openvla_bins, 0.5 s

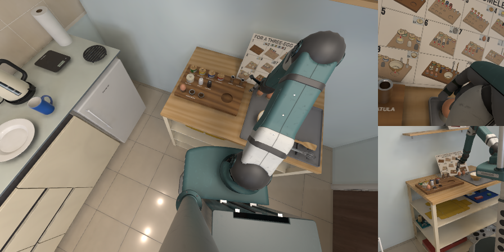R 426 -250 922, -21 11 97, 79 -57 24, 35, tips 15 13 124, 15 81 125, 6 43 74. Base. Camera 1727, 0 -39 -92

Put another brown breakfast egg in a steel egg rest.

215 138 127 131 140 163 93 128 128 128 128 128 128 128 128 128 128 128 128
